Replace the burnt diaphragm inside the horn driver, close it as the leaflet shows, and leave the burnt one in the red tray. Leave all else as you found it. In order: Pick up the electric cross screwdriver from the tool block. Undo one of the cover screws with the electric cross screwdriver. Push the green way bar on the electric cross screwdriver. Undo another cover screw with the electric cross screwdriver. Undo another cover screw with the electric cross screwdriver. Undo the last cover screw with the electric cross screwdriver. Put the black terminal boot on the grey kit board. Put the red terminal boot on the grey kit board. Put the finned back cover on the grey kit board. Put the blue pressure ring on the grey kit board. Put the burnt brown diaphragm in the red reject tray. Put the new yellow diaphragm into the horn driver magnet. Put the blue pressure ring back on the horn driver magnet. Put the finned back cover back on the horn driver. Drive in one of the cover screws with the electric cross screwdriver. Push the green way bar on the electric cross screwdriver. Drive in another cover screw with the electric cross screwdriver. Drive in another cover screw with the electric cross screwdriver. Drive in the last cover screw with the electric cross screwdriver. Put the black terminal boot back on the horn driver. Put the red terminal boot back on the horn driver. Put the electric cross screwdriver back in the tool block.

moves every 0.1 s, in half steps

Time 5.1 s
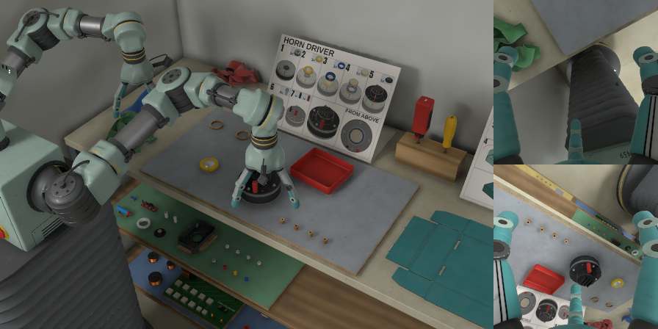C540 R500740511500600500417500556142t500418647i571541647m429541647e448694555 L415732596500600500583500444142t500582647i571459647m429459647e348680617

R497496500 L496498499
R497492500 L496492499
R497480500e501488501 L496480499e503486500
R496464499e501470501 L497464500e503468500
R496444499e501454501 L499446499e504452498
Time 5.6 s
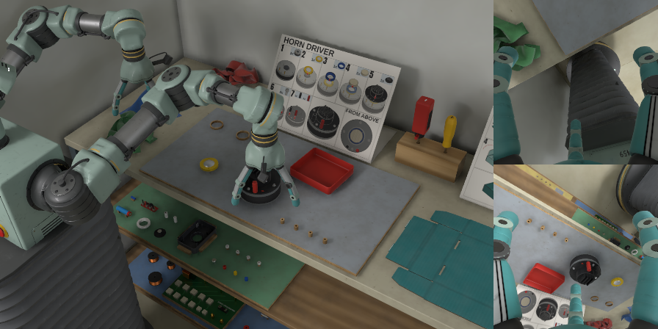C540 R500737511500600500417500556142t500418647i571541647m429541647e448692555 L415729596500600500583500444142t500582647i571459647m429459647e348678617

R496434499e500444500 L496434499e503442497
R497430500e500442500 L496432499e503440497
R497436500e500444500 L496436499e503444497
R497442500e500450500 L497444500e504450498
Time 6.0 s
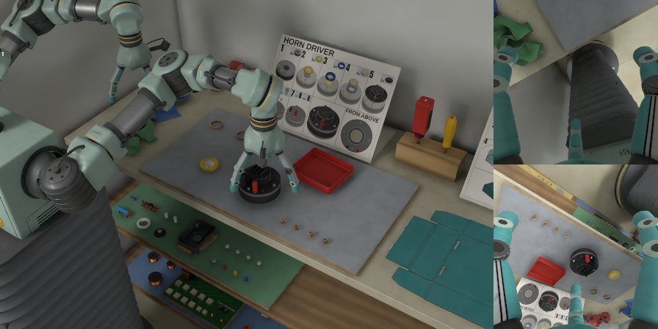C540 R500726511500600500417500556142t500418647i571541647m429541647e448681555 L415718596500600500583500444142t500582647i571459647m429459647e348667617

R497448500e501456501 L497450500e503454500
R497448500e501456501 L497450500e503454500
R497454497e503462503 L497456500e503458503
R497468497e503474503 L496468499e504470504
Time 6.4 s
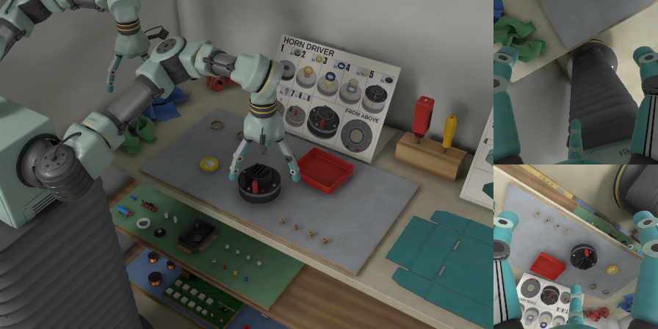C540 R500718511500600500417500556142t500418647i571541647m429541647e448672555 L415710597500600500583500444142t500582647i571459647m429459647e348659617

hold
hold
hold
hold
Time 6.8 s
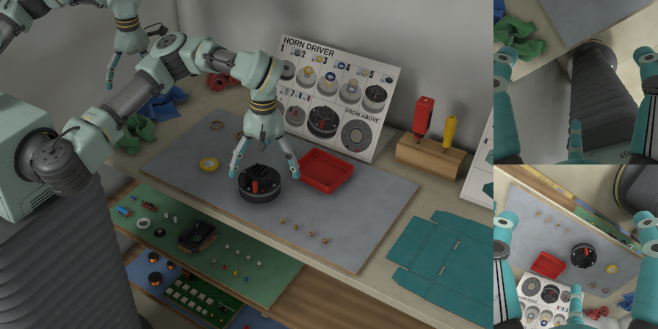C540 R500716511500600500417500556142t500418647i571541647m429541647e448671555 L415709596500600500583500444142t500582647i571459647m429459647e348657618

hold
hold
R496496499 B499498502
B498494506
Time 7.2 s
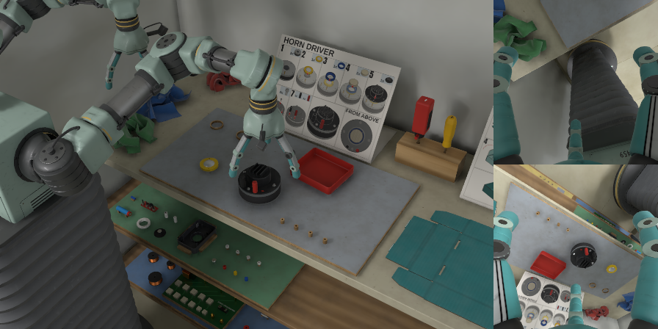C540 R500716511500600500417500556142t500418647i571541647m429541647e448671555 L415708597500600500583500444142t500582647i571459647m429459647e348657617

B496488512
B494482517
B492475523
B491469529
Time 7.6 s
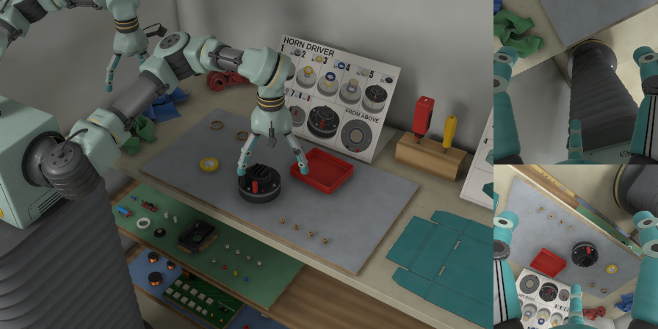C540 R506716513500600500414500551142t500418647i571541647m429541647e451671554 L415708594500600500586500449142t500582647i571459647m429459647e348657611

L501498496 B489464535
B487459539
B486454544
B485450548
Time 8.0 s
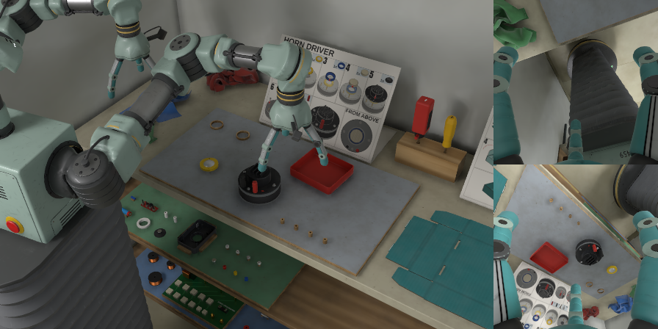C540 R517716519500600500408500540142t500418647i571541647m429541647e457671553 L417708587500600500592500460142t500582647i571459647m429459647e348657597

B484446552
L500498497 B484442555
B483439557
B482437560
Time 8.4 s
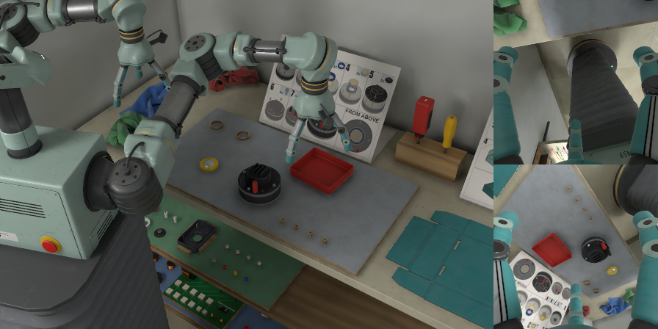C540 R531716528500600500403500524142t500418647i571541647m429541647e466671552 L421708579500600500597500476142t500582647i571459647m429459647e351657578

B482435562
B482434563
B481434563
B481434563
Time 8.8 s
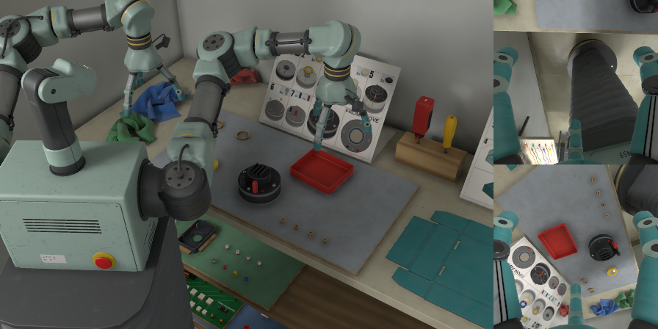C540 R544716542500600500400500505142t500418647i571541647m429541647e475671553 L427708571500600500600500495142t500582647i571459647m429459647e358657557

B482434563
B482435561
B482437559
B483440558
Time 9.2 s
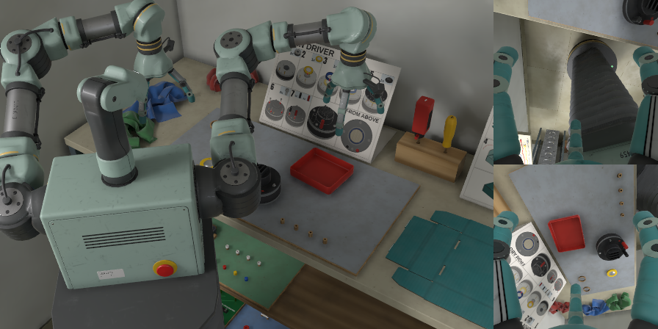C540 R556716559500600500401500484142t500418647i571541647m429541647e487671557 L435708564500600500599500516142t500582647i571459647m429459647e372657534

B484443555
B484446551
B485450548
B487454544
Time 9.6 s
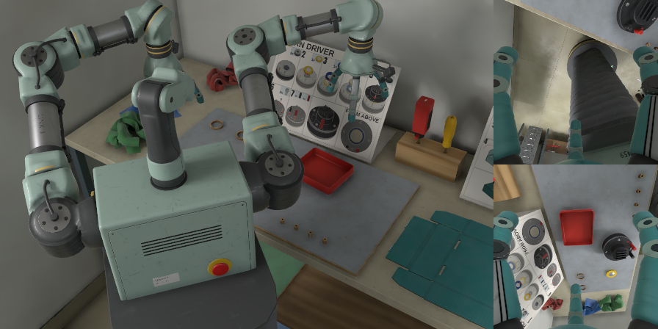C540 R561716572500600500404500472142t500418647i571541647m429541647e492671559 L440708560500600500596500528142t500582647i571459647m429459647e380657523

B488459539
B489465534
B490471528
B492476523
